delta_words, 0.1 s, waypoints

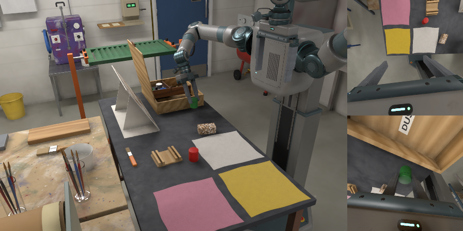R 91 709 1507, 25 91 -34, 80 0 59, 43. L 331 350 952, 0 100 0, -45 0 89, 128. Base. Camera 791, -2 47 88, 100 4 0

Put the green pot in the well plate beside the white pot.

R left 15 up 40 near 6 cw 4 close 10 L right 0 tipaway 0 B500500500
